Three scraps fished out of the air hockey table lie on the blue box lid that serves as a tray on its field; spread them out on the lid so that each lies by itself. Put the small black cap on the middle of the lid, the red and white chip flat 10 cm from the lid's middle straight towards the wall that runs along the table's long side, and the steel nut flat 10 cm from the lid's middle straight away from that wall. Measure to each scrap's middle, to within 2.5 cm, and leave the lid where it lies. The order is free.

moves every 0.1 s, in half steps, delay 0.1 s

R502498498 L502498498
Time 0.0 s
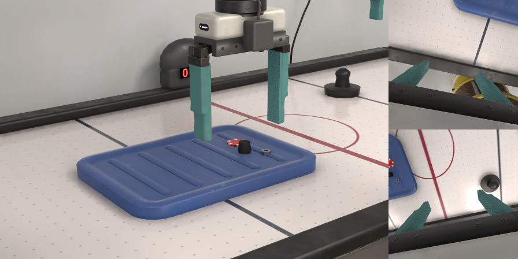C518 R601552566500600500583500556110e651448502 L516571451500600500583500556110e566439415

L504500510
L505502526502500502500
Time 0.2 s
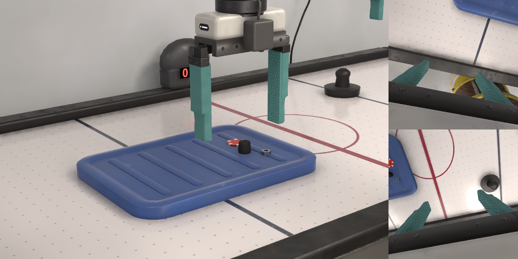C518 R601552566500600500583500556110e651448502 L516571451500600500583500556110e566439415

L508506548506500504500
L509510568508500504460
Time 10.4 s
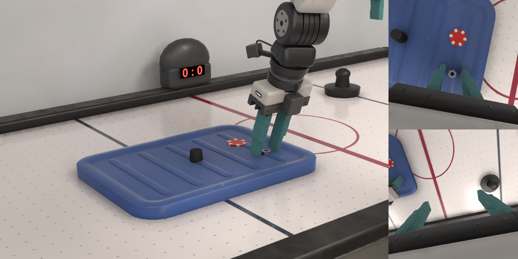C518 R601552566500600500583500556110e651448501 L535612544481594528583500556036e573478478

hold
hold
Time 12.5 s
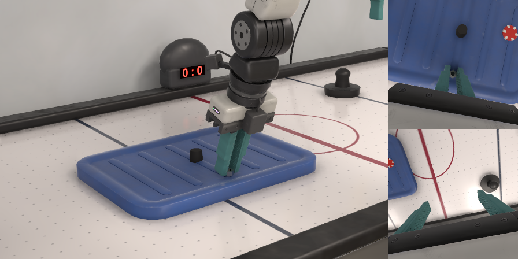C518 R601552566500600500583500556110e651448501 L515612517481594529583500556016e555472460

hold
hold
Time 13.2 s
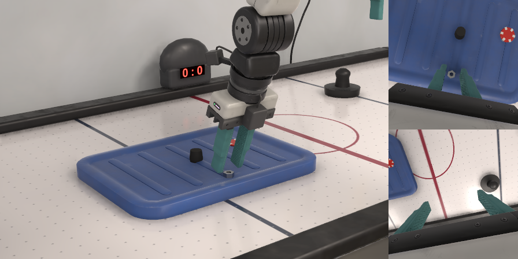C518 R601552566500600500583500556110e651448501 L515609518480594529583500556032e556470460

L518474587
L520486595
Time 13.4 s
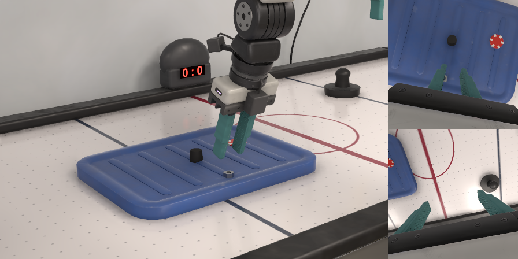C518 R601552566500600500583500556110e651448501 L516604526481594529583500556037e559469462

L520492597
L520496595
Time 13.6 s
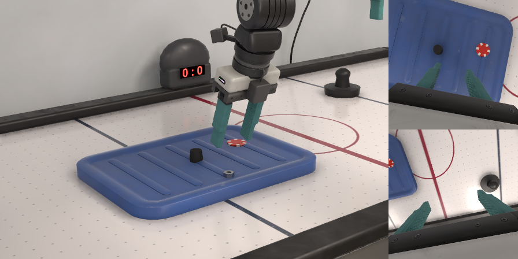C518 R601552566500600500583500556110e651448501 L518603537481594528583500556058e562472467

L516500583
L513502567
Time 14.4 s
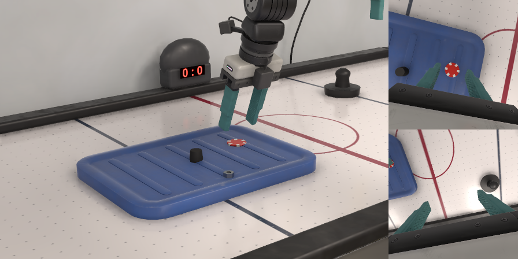C518 R601552566500600500583500556110e651448501 L523604560481594528583500556058e568484479

hold
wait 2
L498498498
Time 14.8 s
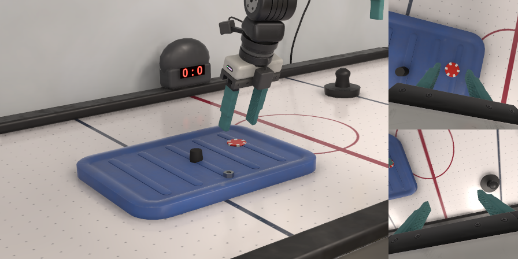C518 R601552566500600500583500556110e651448501 L523604559481594528583500556058e568484479

hold
hold
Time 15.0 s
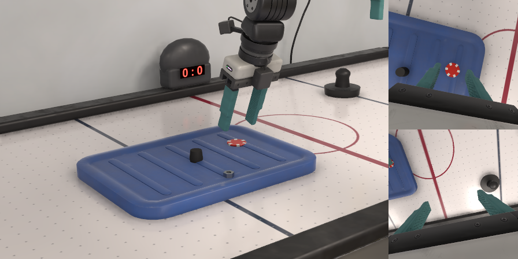C518 R601552566500600500583500556110e651448501 L522604559480594528583500556058e568484479

hold
L500512502
L496526506
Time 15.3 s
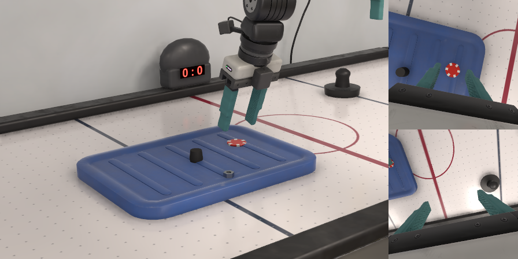C518 R601552566500600500583500556110e651448501 L522605560480594528583500556058e568485479

L496532506
L498530506
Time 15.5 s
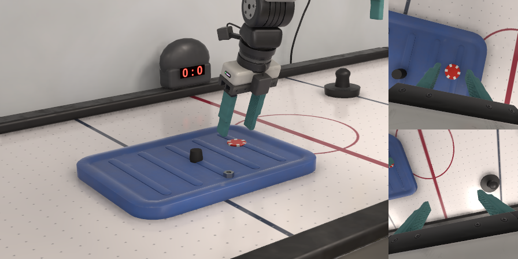C518 R601552566500600500583500556110e651448501 L522608561481594528583500556058e567487480

L500522502
L498514500
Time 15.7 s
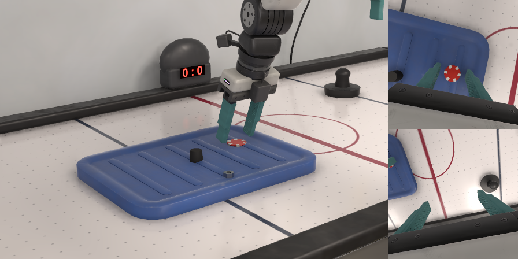C518 R601552566500600500583500556110e651448501 L522611561481594528583500556058e567490481

hold
hold
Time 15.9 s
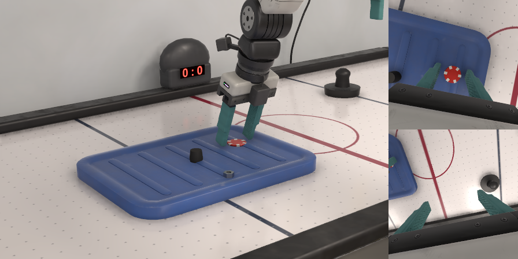C518 R601552566500600500583500556110e651448501 L521613561481594528583500556058e566492481

L502498498500500500477
hold
hold
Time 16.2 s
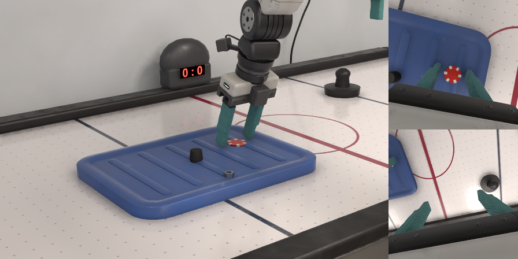C518 R601552566500600500583500556110e651448501 L521613561481594528583500556058e566492481

hold
hold
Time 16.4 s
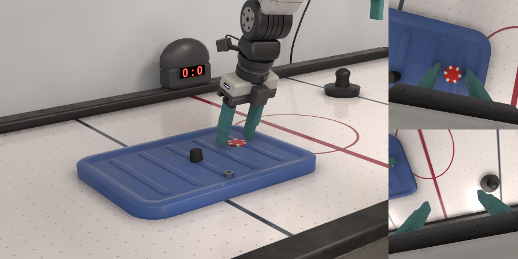C518 R601552566500600500583500556110e651448501 L521613561481594528583500556039e566492482

hold
hold
L500498498500500500496
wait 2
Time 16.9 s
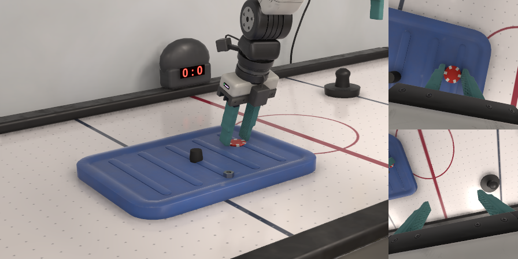C518 R601552566500600500583500556110e651448501 L521613561481594528583500556039e566492482

L496484498
L488470497
L466468495
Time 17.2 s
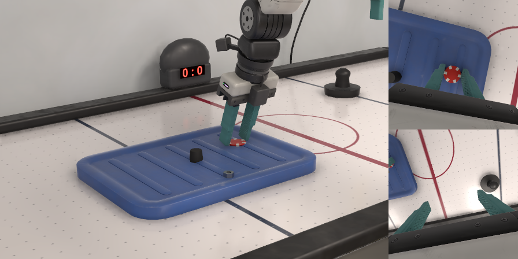C518 R601552566500600500583500556110e651448501 L521611561481594528583500556039e566491481

L440472493
L422478493
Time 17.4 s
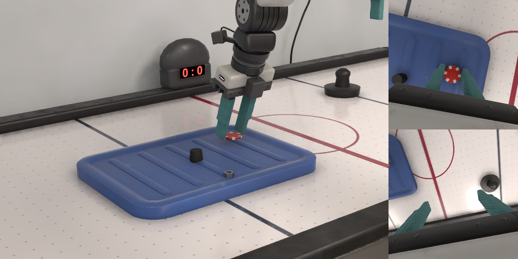C518 R601552566500600500583500556110e651448501 L517608561480594528583500556039e565490480

L418488491
L422498491
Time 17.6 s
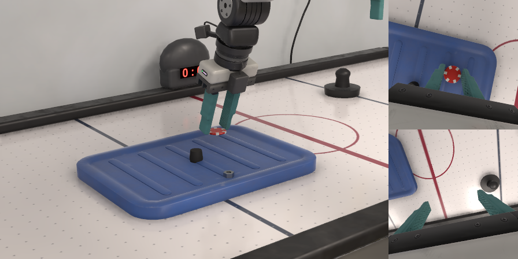C518 R601552566500600500583500556110e651448501 L509606560481594528583500556039e560493477

L430504493
L440510493
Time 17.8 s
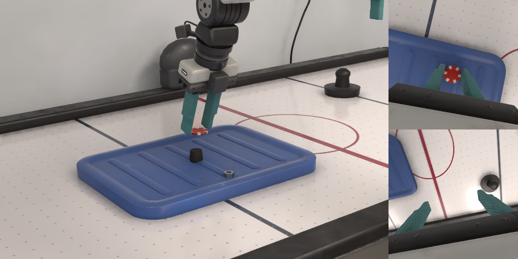C518 R601552566500600500583500556110e651448501 L500605560481594528583500556039e555498476

L450514494
L464518494
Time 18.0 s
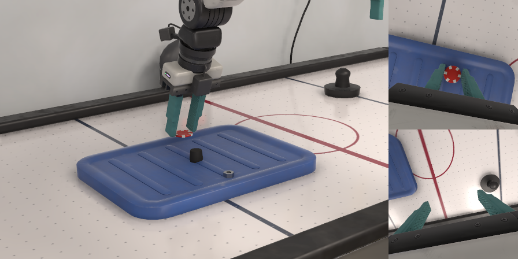C518 R601552566500600500583500556110e651448501 L493607559481594528583500556039e552503475

L478520497
L490518498
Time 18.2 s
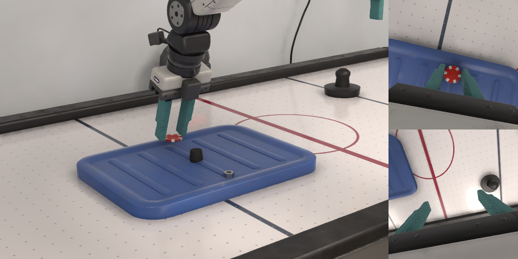C518 R601552566500600500583500556110e651448501 L488609559481594528583500556039e550509474

L498514498500500500513
L502506498
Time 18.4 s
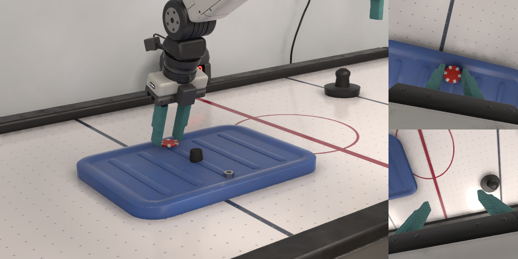C518 R601552566500600500583500556110e651448501 L487612559481594528583500556039e549513474

hold
hold
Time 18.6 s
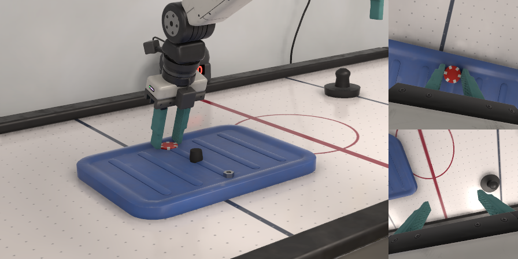C518 R601552566500600500583500556110e651448501 L487613559481594528583500556039e549514474

hold
hold
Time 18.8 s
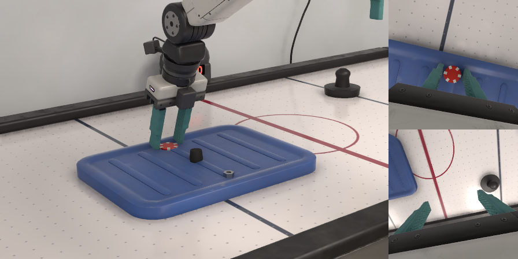C518 R601552566500600500583500556110e651448501 L487612559481594528583500556052e549513474

hold
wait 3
L504498496
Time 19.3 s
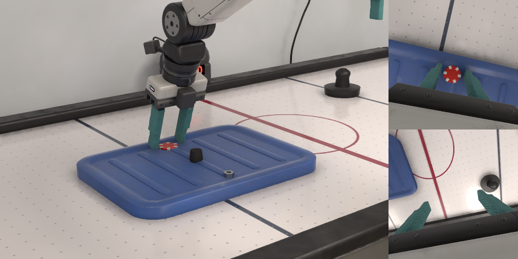C518 R601552566500600500583500556110e651448501 L487612559481594528583500556052e549513475

hold
L504498498
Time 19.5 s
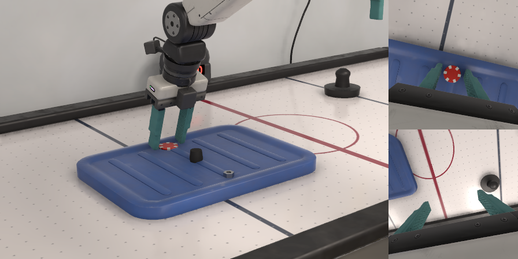C518 R601552566500600500583500556110e651448501 L487612558481594528583500556052e549513474

hold
hold
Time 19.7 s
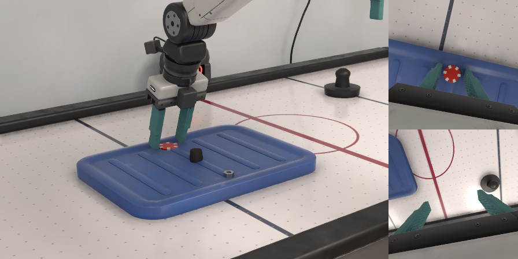C518 R601552566500600500583500556110e651448501 L487612559481594528583500556052e549513475

L502480496
L504458494500500500540
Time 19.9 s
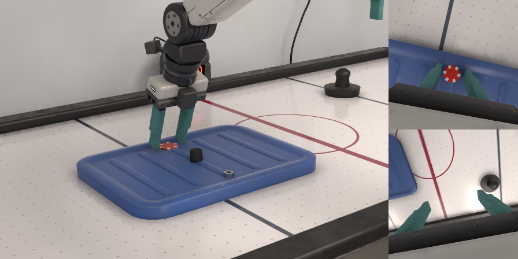C518 R601552566500600500583500556110e651448501 L487612558481594528583500556052e549513475

L509434488500500500540
L515420479500500500540
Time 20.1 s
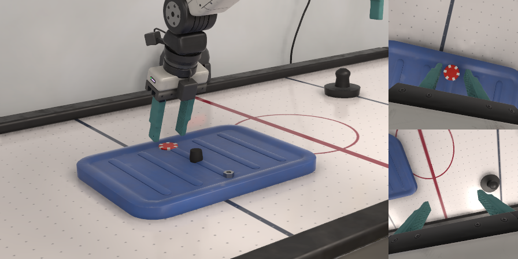C518 R601552566500600500583500556110e651448501 L488607558481594528583500556052e549509474

L524414465500500500540
L530418455500500500540e508404462
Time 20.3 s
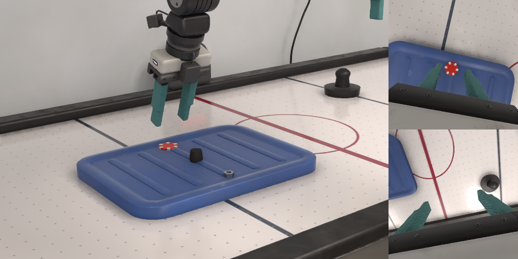C518 R601552566500600500583500556110e651448501 L490595554481594528583500556068e551493470

L530432453500500500540
L530450457500500500521
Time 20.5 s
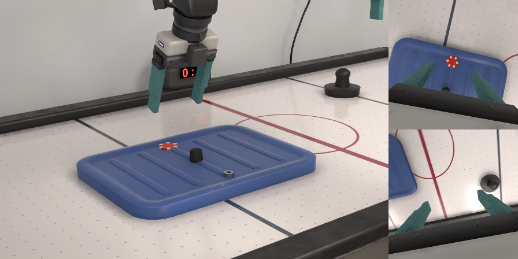C518 R601552566500600500583500556110e651448501 L493588550480594529583500556092e551487467

L523468467
L517480477
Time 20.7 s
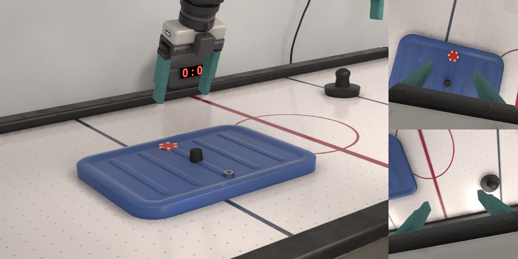C518 R601552566500600500583500556110e651448501 L496584546480594529583500556094e553478463

L509492486
hold
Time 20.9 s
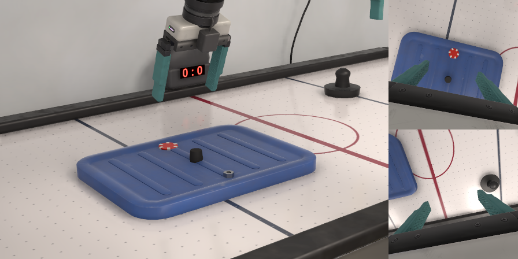C518 R601552566500600500583500556110e651448501 L497582544480594529583500556110e554474461

hold
hold
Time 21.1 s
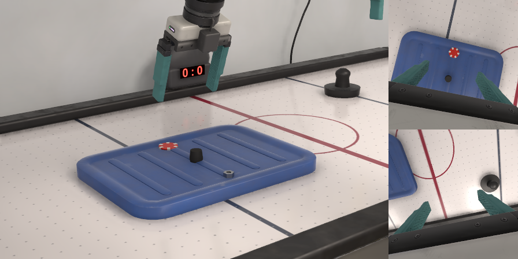C518 R601552566500600500583500556110e651448501 L497583544480594528583500556110e554474461

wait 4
L500496500
hold
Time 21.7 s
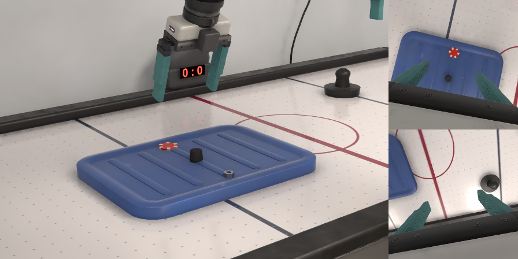C518 R601552566500600500583500556110e651448501 L497582544481594528583500556110e554474461

hold
L502500498
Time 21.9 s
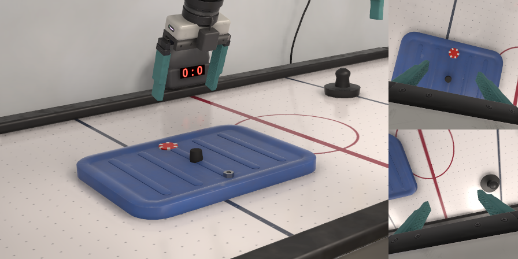C518 R601552566500600500583500556110e651448501 L497582544481594528583500556110e554474461

hold
hold
hold
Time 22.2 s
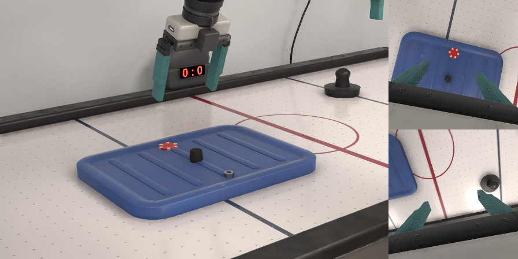C518 R601552566500600500583500556110e651448501 L497582544481594528583500556110e554474461

hold
hold
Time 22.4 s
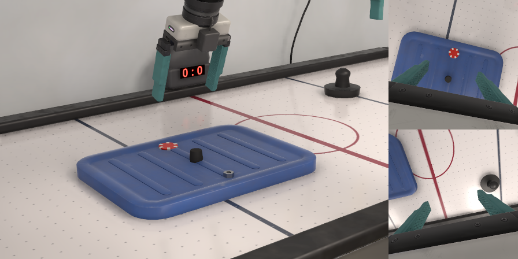C518 R601552566500600500583500556110e651448501 L497582544481594528583500556110e554474461

hold
hold
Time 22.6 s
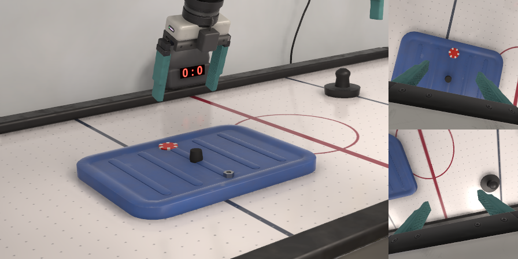C518 R601552566500600500583500556110e651448501 L497582544481594528583500556110e554474461

hold
hold
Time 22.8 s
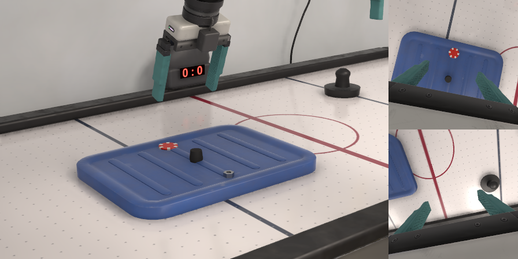C518 R601552566500600500583500556110e651448501 L497582544481594528583500556110e554474461

done
